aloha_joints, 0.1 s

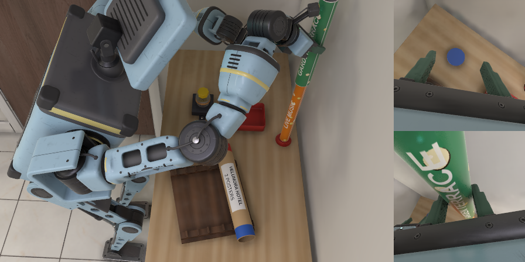R joints 139 2 -66 62 -114 75 -147, 668 70 465, 71 38 -59, 47 -88 0, 41. L joints 79 49 -37 117 -143 104 61, 571 344 151, 56 24 -79, 39 -92 -1, 79. Torso joints 362. Base. Camera 386 -738 1199, -2 57 -82, 100 4 0
[1.380, 0.858, -0.641, 2.048, -2.501, 1.808, 1.058, 0.72, 2.428, 0.039, -1.159, 1.085, -1.985, 1.309, -2.559, 0.37, 0.362, 0.000, 0.000, 0.000]

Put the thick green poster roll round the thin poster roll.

[1.380, 0.857, -0.641, 2.047, -2.501, 1.808, 1.058, 0.72, 2.392, 0.065, -1.177, 1.149, -2.005, 1.293, -2.522, 0.36, 0.362, 0.000, 0.000, 0.000]
